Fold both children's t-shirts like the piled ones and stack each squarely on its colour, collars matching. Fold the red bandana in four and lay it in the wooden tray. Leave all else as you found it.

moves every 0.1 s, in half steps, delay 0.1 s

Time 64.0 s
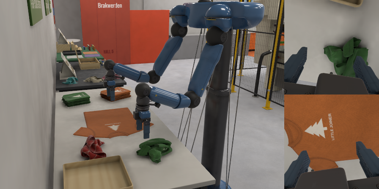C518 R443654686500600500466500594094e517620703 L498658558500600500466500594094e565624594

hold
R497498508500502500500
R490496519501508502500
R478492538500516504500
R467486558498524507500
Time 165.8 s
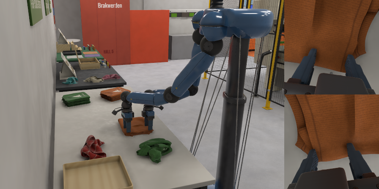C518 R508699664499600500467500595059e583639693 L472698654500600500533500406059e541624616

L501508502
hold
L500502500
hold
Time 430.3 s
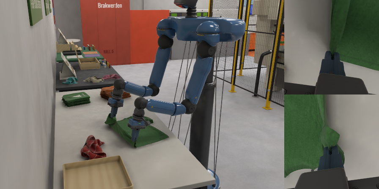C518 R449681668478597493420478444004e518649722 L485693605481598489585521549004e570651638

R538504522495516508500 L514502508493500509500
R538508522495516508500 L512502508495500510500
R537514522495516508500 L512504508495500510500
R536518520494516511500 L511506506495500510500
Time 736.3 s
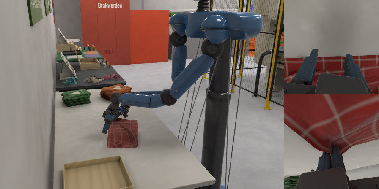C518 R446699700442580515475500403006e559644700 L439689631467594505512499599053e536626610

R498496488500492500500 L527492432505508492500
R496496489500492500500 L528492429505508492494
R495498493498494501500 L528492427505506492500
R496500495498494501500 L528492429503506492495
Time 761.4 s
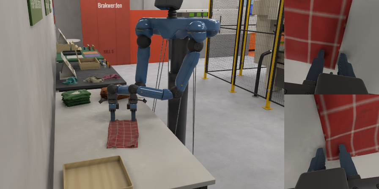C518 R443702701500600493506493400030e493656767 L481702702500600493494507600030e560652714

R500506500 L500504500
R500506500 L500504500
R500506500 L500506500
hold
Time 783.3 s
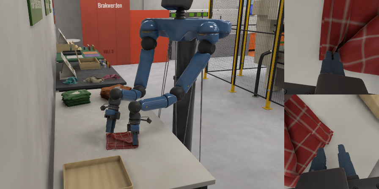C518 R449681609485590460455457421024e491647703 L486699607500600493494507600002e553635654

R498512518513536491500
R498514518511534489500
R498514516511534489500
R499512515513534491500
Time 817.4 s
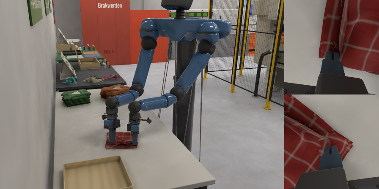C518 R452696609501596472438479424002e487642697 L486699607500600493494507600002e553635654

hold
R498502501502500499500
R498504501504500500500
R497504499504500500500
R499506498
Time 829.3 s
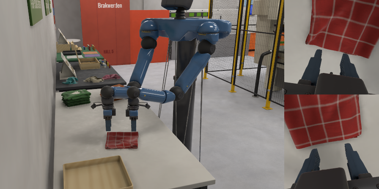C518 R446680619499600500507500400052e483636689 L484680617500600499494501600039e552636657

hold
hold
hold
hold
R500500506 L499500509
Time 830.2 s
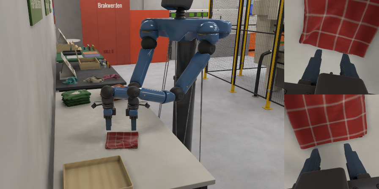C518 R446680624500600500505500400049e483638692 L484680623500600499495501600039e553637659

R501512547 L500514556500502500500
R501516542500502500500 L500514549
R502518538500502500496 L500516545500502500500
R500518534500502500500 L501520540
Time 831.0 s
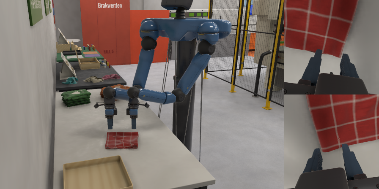C518 R446688641501600498503498400042e488647707 L484688641501600499497501600039e557643669

R501526513500500500497 L499526515
R501530513 L501528513
R500532511498500501500 L500532511
R499534509 L499534509498500501500
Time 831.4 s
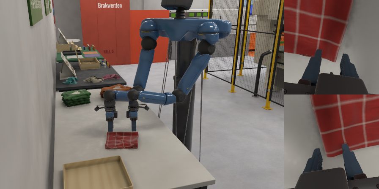C518 R446694643501600498503498400042e489649710 L484694645501600497498503600039e558644672

R500532506 L500532506
R500524504498500501500 L501524504
R501516502 L501516502
L500508500
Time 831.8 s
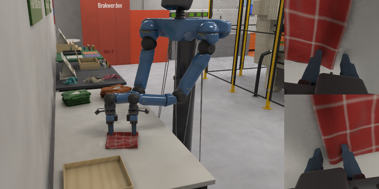C518 R446700645500600497503497400039e490650712 L484700646501600497498503600039e559645673

hold
R500500500
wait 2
R500500500 L500500500
R500504500 L500504500
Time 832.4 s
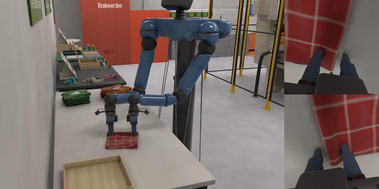C518 R446701645500600497503497400039e491650713 L484701646501600497498503600039e559645673

R500506500 L500504500
R500504500 L500504500
R500504500 L500504500
R500506500 L500504500
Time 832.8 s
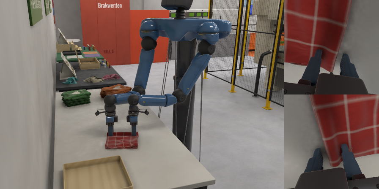C518 R446702645500600497503497400039e491650713 L484702646501600497498503600039e559645673

R502506499 L500504500
R502506499500500500495 L500506500500500500495
L501506497
R500506496502500499489 L500504496500500500489
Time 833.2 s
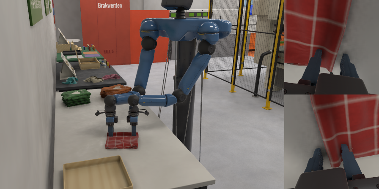C518 R446703644500600496503496400039e491650713 L484702646500600496498504600039e559645673

R500506494 L500504494
R500506496501500497494 L501504491502500499487
R500506496 L502504493
R500506496500500500493 L500506496500500500492
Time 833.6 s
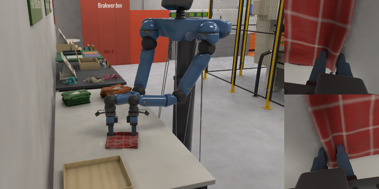C518 R446703643500600496503496400022e490650712 L484702644500600496498504600023e559645672

R500506494 L500504496
R500506494502500499492 L502506493501500497492
R500506489502500499492 L501506487501500497492
R501506485500500500493 L501506485500500500494
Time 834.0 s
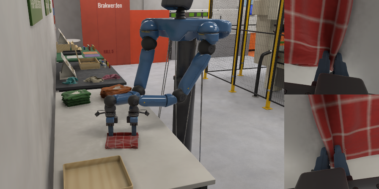C518 R446702642500600496503496400014e490650711 L484702644500600496498504600012e559644672

R500506489499500498493 L503504490500500500494
R500506496501500497493 L503506497500500500495
R500506500
hold
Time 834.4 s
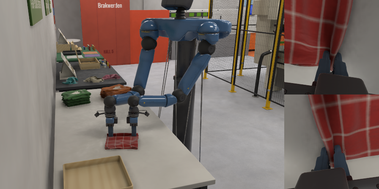C518 R446702640500600496503496400013e489649709 L484702642500600496498504600011e559644671

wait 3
R500504500 L502504499
hold
R500500500500502500500 L501502497
R500496500 L501498497
R500494500 L501494497
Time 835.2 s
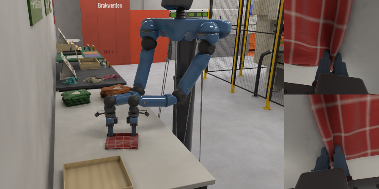C518 R446702640500600496502496400013e489649710 L484702641500600496498504600011e559644671

R500490500 L502490499499498498500
R499486498496500501500 L502488499497498499500
R499484498494500500500 L501486497496500500500
R500484500494500500500 L501484497494500500500
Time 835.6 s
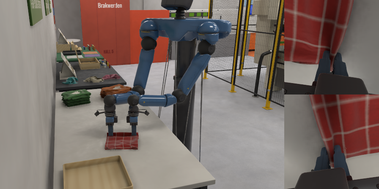C518 R446700640500600495502495400013e490649710 L484700641501600495497505600011e559644671

R501482497494500500500 L501482497494500500500
R500478496493500498500 L500478496491500499500
R500476494491500499500 L500476494489500500500
R501474491489500500500 L499474492489500500500
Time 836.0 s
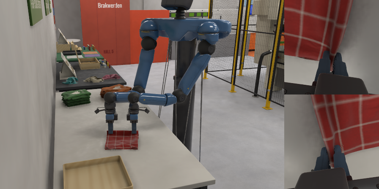C518 R446696640500600490502490401013e490650711 L484696640501600490497510599011e559644672

R501474491487500501500 L501474491489500498500
R500480494491500499500 L500478494491500499500
R500488496496500500500 L500486496496500500500
R501492497
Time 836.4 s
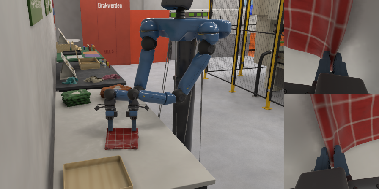C518 R446691638501598482502482402013e490650713 L484691639501598483497517598011e559645673

hold
R500500500
hold
L500498500498500501500
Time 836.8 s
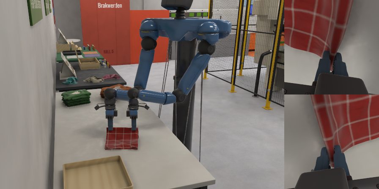C518 R446690637500598482502482402013e490650713 L484690638501598482497518598011e559644673

R501494497497498499500 L501494497496500500500
R502486493494498500500 L500486496494500500500
R501474487489500500500 L501474491492502501500
R502466482487500499500 L502464484487502501500
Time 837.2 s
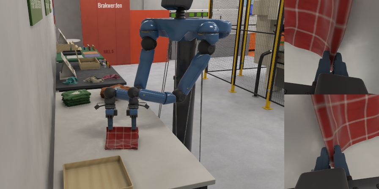C518 R447688636500598479503479402013e490650713 L484688637501598479497521598011e559645673

R502460482485500499500 L504458481483500500500
R503458480485500499500 L501456480483500500500
R503458480485500499500 L501458480483502500500
R503456480485500499500 L502458478485502499500
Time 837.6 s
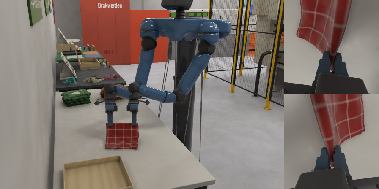C518 R447680632501595468502468405013e490650713 L484679633500595467498533594011e559645674

R503456480485502499500 L504458477485502499500
R504456477485504499500 L503456475485502499500
R504456477485504499500 L503458475485504499500
R503456480485504499500 L503458475485504499500
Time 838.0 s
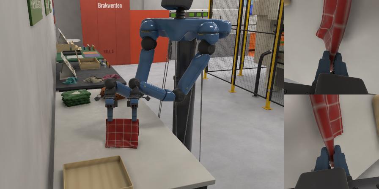C518 R448670627501590457500457410013e489650712 L485670628500590457500543590011e558644674

R504458481485504501500 L503460475487504499500
R504460483487504501500 L504460477487504501500
R506462487489506500500 L508462477487506501500
R509462490490510502500 L511462479490510502500
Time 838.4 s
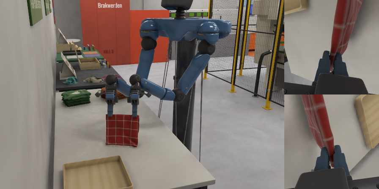C518 R448661623499585448498448415013e489650711 L486661623498585448503552585011e557644674

R514462492492512501500 L514464480492512501500
R519464493492512501500 L517464483492512501500
R522466496492512501500 L521464483492512501500
R527466498492512501500 L523464482492512501500
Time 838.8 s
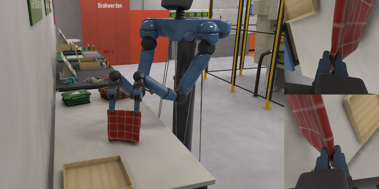C518 R452653622493582443491442419013e491650711 L489653618492582443510557581011e559645673

R530466499494512500500 L526466484492512501500
R533468502494512500500 L529468487492512501500
R536468503492512501500 L532468488492512501500
R540468504493512503500 L535468486492512501500
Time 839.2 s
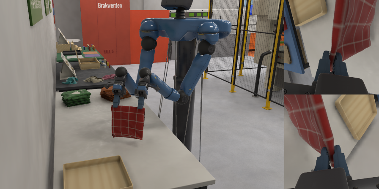C518 R458646622487578439484438423013e494651712 L495646615486578439517562577011e563647673

R542470508493512503500 L535470486492512501500
R538474509494510500500 L534474489492510501500
R528480506496508500500 L525480493494508500500
R519488504 L516486496
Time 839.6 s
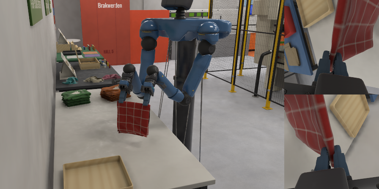C518 R467640623481575437478434428013e498652713 L503640612480574436522567571011e569649673

R510494503498502501500 L508494499
L502498499500500500500
hold
R500500500
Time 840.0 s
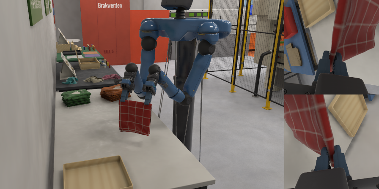C518 R469638624479574436477433430013e500652714 L504638612479574436523567570011e570650673

hold
hold
hold
hold
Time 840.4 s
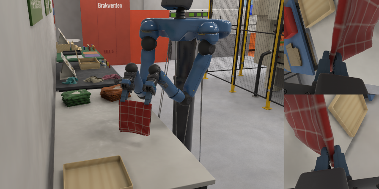C518 R469639624479574436477433430013e500652714 L504638612479574436523567570011e570650673

hold
hold
hold
hold
B501502499
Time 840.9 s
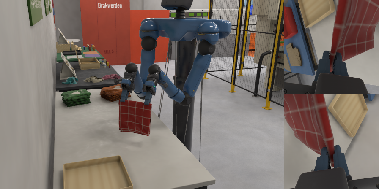C518 R468639624479574436477433430013e500652714 L504638612479574436523567570011e570650673

B504507495
B508515489
B513524483
B519532478
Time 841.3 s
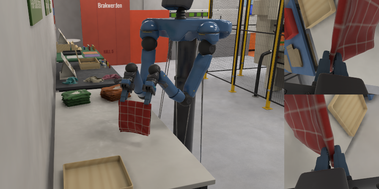C518 R468638623479574436476433430013e501652712 L504638611478574436524567570011e571650669

B523539473
B526545468
B529549464
B532553461
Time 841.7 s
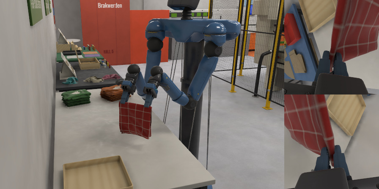C518 R469639614473574438471433432013e509652700 L504638599473574439530567568011e575650653

B534556459
B535558457
B535558457
B534557458
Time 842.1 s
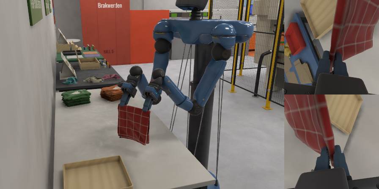C518 R469638602466574442462433436013e519652682 L501638583466574442538567564011e578650627

B533555460
B530551463
B528547466
B524541470
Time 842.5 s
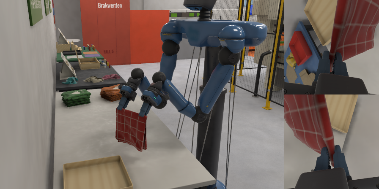C518 R467639589459574447455433441013e526652664 L496638566459574447546567559011e578650601

B520535475
B516528480
B511520485
B506511492
